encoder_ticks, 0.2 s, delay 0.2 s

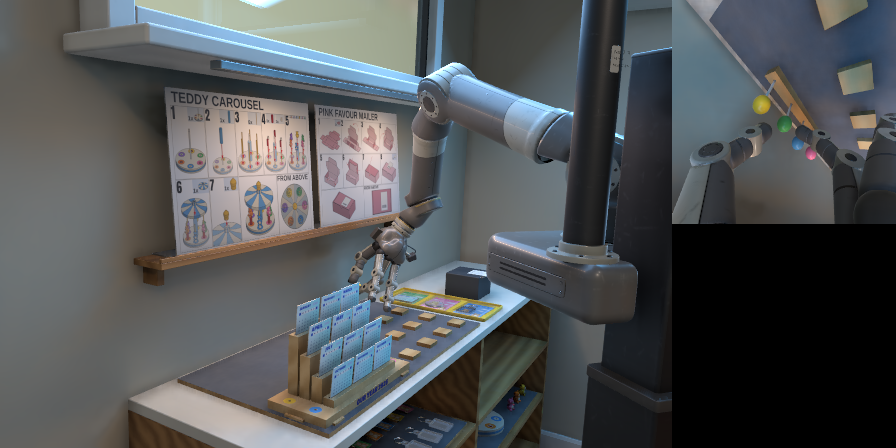R joints -23 64 -32 83 -76 -68 -42, 738 179 102, 19 56 -81, -96 -6 -27, 31, tips 0 -28 176, 30 122 159, 0 26 178, -30 125 157. Torso joints 802. Base. Camera -671 697 478, 94 -30 -14, -30 -95 3
1786,2771,1688,2994,1184,1271,1572,31,0,-28,176,30,122,159,0,26,178,-30,125,157,802,0,0,2048

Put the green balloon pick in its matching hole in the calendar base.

1781,2774,1691,3000,1196,1282,1553,31,0,-28,176,30,126,156,0,26,178,-30,125,157,802,0,0,2048
